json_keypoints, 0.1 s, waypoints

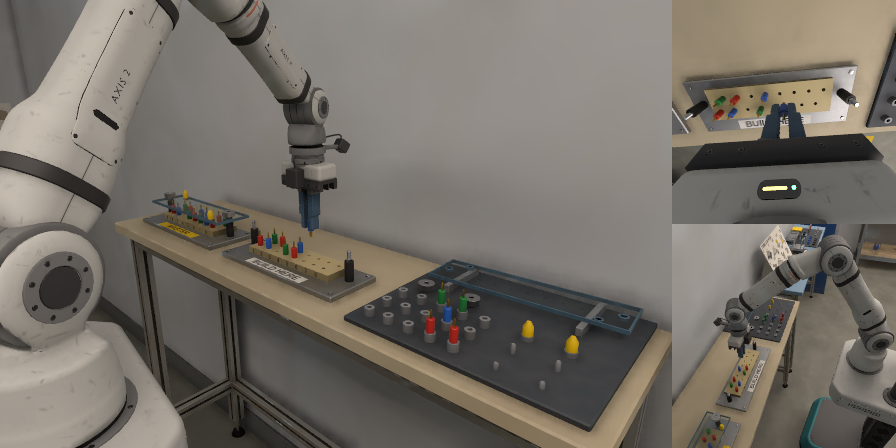R 552 238 100, 0 -1 -100, 14 -99 1, 11. Base. Camera 48 -515 373, 58 76 -29, 80 -61 -1
{"arm": {"points": [551.6, 238.9, 219.6, 549.6, 253.4, 99.5, 554.0, 223.1, 99.7]}, "base": [0.0, 0.0, 0.000]}

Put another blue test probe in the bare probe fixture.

{"arm": {"points": [551.7, 245.4, 190.8, 550.9, 255.1, 70.8, 553.8, 235.3, 70.8]}, "base": [0.5, 0.0, 0.000]}
